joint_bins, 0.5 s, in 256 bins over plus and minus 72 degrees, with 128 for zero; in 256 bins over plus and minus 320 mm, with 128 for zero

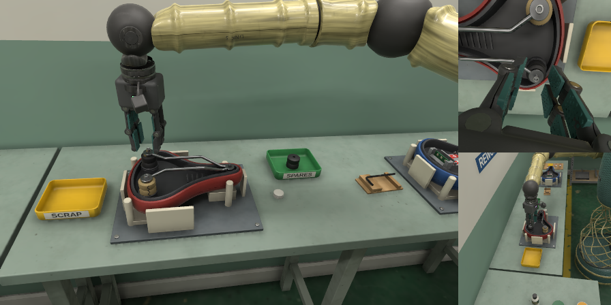R joints 98 -9 85 73 97 87 -76, 689 363 144, 4 -2 -100, 38 92 0, 34. Torso joints 599. Camera 87 383 511, 78 -27 -56, -30 -95 5

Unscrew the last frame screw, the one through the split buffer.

130 128 126 132 134 130 225 77 128
